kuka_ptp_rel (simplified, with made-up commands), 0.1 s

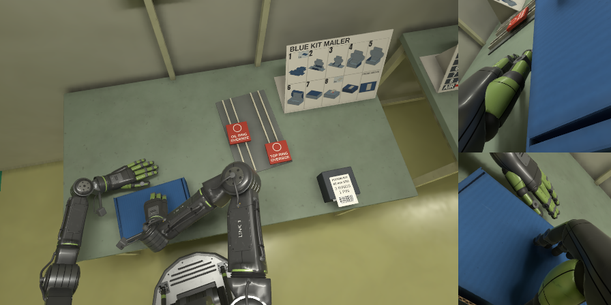R joints 85 19 -113 121 37 -83 112, 391 -18 899, -3 1 -100, 100 2 -3, 96, tips 14 -9 124, 21 100 126, 4 105 125, -13 100 121, -28 98 105. L joints 43 12 -37 48 86 -63 -80, 560 43 801, 5 -28 -96, -16 94 -29, 28, tips 55 -104 74, 27 -143 97, 5 -151 106, -17 -145 97, -40 -123 85. Torso joints 475. Base. Camera 181 -221 1945, 32 -10 -94, -31 -95 0

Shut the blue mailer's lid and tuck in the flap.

R: PTP_REL {A1 -0.88, A2 -1.03, A3 -1.22, A4 1.30, A5 -3.34, A6 -2.83, A7 2.33}
R: GRIP(92.8)
R: SET_thumb({thumb_x 0.0, thumb_y -6.2, thumb_z -1.5})
R: SET_index({index_x 0.1, index_y 3.5, index_z -0.9})
R: SET_middle({middle_x -0.3, middle_y 1.1, middle_z 0.1})
R: SET_ring({ring_x 0.0, ring_y 1.0, ring_z -0.1})
L: GRIP(28.6)
